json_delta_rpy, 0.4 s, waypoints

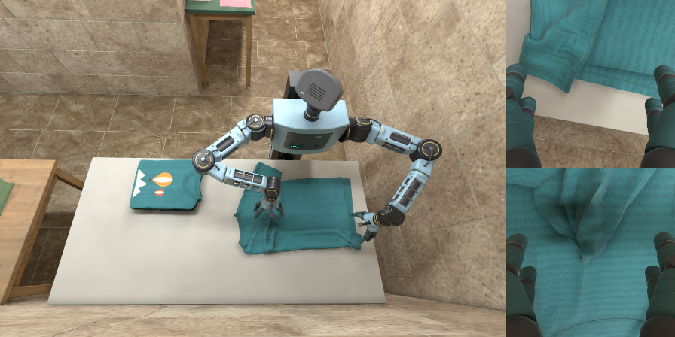R 394 -160 87, 27 0 -96, 8 -100 2, 112, tips 19 -66 131, 19 66 131, -19 66 131, -19 -66 131. L 462 288 84, 4 -17 -98, -98 -21 0, 112, tips 18 66 131, 19 -66 131, -19 -66 131, -19 66 131. Base. Camera 662 -273 1226, -40 3 -91, 0 100 3

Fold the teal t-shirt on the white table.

{"right": {"position": {"x": 18.0, "y": -2.0, "z": 111.2}, "rotation": {"roll": 0.6, "pitch": -5.2, "yaw": -1.5}, "thumb": {"thumb_x": 0.0, "thumb_y": -0.2, "thumb_z": 0.4}, "index": {"index_x": 0.0, "index_y": -0.2, "index_z": -0.7}, "middle": {"middle_x": 0.0, "middle_y": 0.6, "middle_z": 0.4}, "ring": {"ring_x": 0.0, "ring_y": -0.2, "ring_z": 0.1}}, "left": {"position": {"x": -3.8, "y": -37.5, "z": 112.3}, "rotation": {"roll": -5.7, "pitch": -4.4, "yaw": 26.0}, "thumb": {"thumb_x": 0.0, "thumb_y": 0.9, "thumb_z": 0.0}, "index": {"index_x": 0.0, "index_y": -0.4, "index_z": -0.1}, "middle": {"middle_x": 0.0, "middle_y": -0.5, "middle_z": -0.2}, "ring": {"ring_x": 0.0, "ring_y": 0.1, "ring_z": -0.1}}, "base": {"forward": 0.1, "left": 0.0, "turn_left": 0.0}}
